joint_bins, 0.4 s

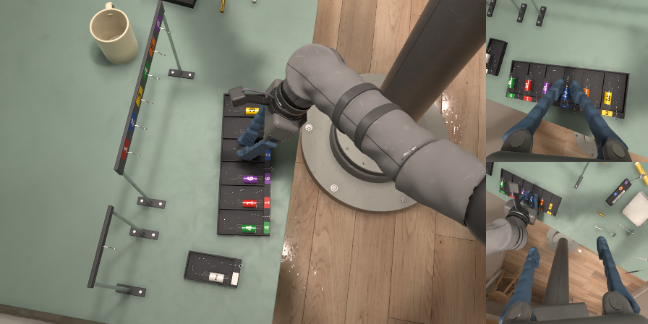R joints 107 38 -86 120 -110 117 -137, 399 -115 341, 0 0 -100, 3 -100 0, 124. L joints 83 22 -114 106 -157 76 -135, 545 34 43, 47 -7 -88, -51 -83 -21, 13. Camera 681 307 906, -13 -28 -95, -87 49 -3

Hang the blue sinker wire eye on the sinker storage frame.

128 128 128 128 128 128 128 255 139 132 129 155 120 146 144 22
